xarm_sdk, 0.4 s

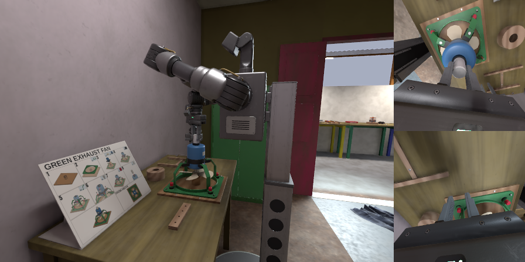R 397 -215 142, -1 7 -100, -99 -11 1, 27. L 301 4 282, 0 0 -100, 90 -44 0, 28. Base. Camera -50 950 459, 34 -93 -14, -94 -34 0
right.set_servo_cartesian([397.4, -215.2, 141.5, 179.6, 3.9, -83.9])
right.set_gripper_position(206)
left.set_servo_cartesian([301.0, 3.6, 282.0, 179.9, 0.1, 64.2])
left.set_gripper_position(217)
base.move(0.0, 0.0, 0.0)

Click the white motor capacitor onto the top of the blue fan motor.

right.set_servo_cartesian([398.0, -215.5, 141.6, 179.5, 4.0, -83.9])
left.set_servo_cartesian([300.6, 2.8, 270.3, 179.8, 0.2, 64.1])
left.set_gripper_position(0)
base.move(-0.1, 0.0, 0.0)
